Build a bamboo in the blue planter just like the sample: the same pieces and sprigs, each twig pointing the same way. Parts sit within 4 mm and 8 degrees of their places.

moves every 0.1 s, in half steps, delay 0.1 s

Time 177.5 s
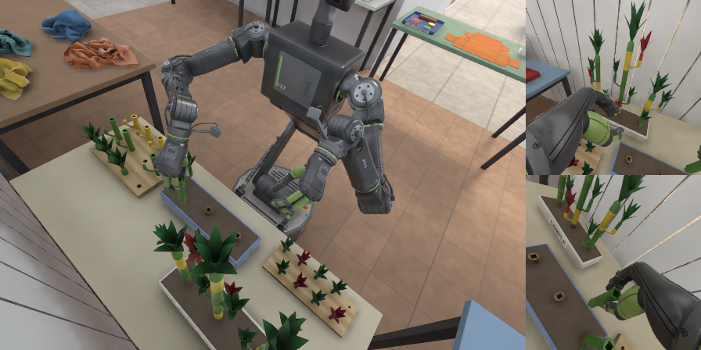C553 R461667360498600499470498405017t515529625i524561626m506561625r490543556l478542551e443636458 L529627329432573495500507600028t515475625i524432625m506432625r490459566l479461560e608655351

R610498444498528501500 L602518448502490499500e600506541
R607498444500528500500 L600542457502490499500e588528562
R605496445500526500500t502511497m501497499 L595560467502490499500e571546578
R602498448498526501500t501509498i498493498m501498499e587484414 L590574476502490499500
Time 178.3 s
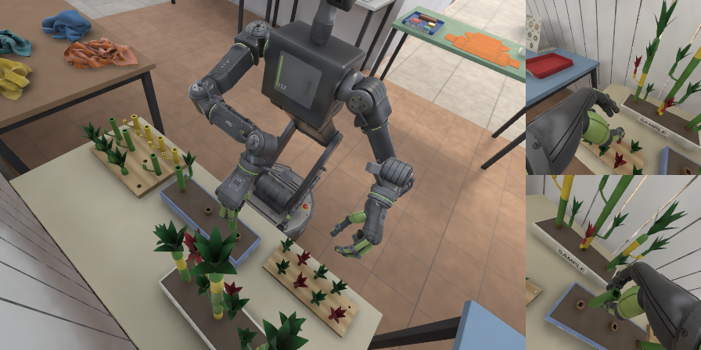C553 R503667338497600499440497420018t515529625i524561626m506562625r490543556l478542551e473630421 L572651312434574487484503599028t515475625i524432625m506432625r490459566l479461560e639667380

R503516500t502513497e500492497 L584586482503490497500
Rt501509498i499493498m500498499 L585586480503490497500
L587586482502490499500
L584584482502488499500
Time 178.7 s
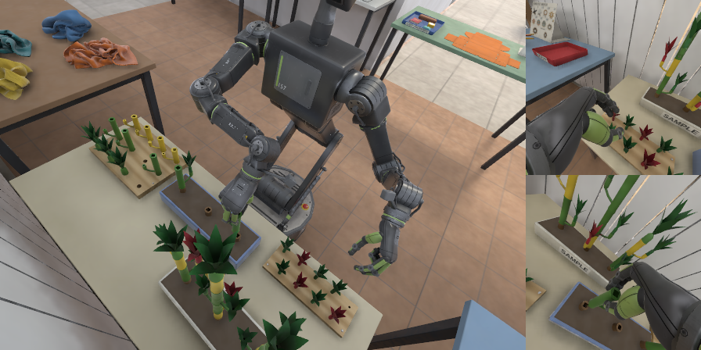C553 R504670337497600498440497420017t515529625i524561626m507562625r490543556l478542551e474628419 L592670307436575484477501597028t515475625i524432625m506432625r490459566l479461560e642673398

R498502501500502500500 L577588482502488499500
L565596484502490499500
L535606486502490499500
L499610490502492499500
